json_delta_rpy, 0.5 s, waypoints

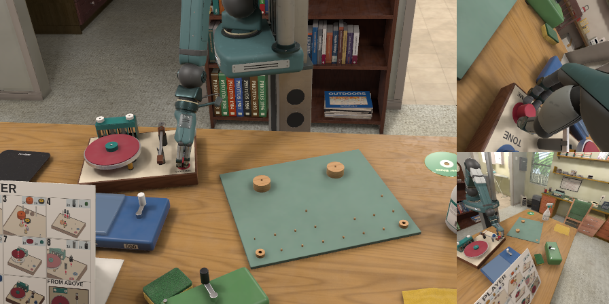R 286 475 67, 21 -4 -98, 17 98 0, 20, tips 15 29 124, 23 62 125, 6 64 125. Base. Camera 214 1697 924, -4 -82 -57, -99 9 -6

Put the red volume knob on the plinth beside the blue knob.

{"arm": {"position": {"x": 0.0, "y": 0.3, "z": -0.1}, "grip": 0.29, "thumb": {"thumb_x": 1.0, "thumb_y": -3.7, "thumb_z": 0.1}, "index": {"index_x": 0.1, "index_y": 5.2, "index_z": -0.1}, "middle": {"middle_x": 0.0, "middle_y": 4.2, "middle_z": 0.0}}}
